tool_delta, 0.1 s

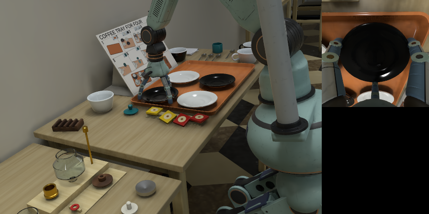R -61 524 1269, -1 100 -1, -50 0 87, 142, tips 0 -83 146, 71 41 146, -71 40 146. Base. Camera 1305, -4 41 91, 99 11 0

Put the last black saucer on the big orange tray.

R500500499500499500492t500514504i483489506m515490505
